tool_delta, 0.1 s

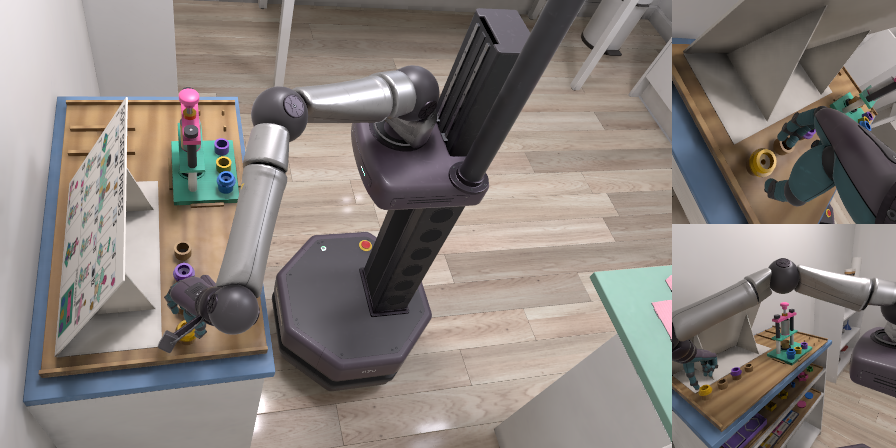R -102 1024 502, 0 100 1, -65 -1 76, 51, tips 15 13 124, 24 80 125, 6 80 125, -10 40 66, -21 39 60. Base. Camera 1116, 14 79 59, 98 -17 0

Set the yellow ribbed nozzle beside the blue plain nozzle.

R503502507500501499500t500500500i500501500m500500500r500500500l500500500
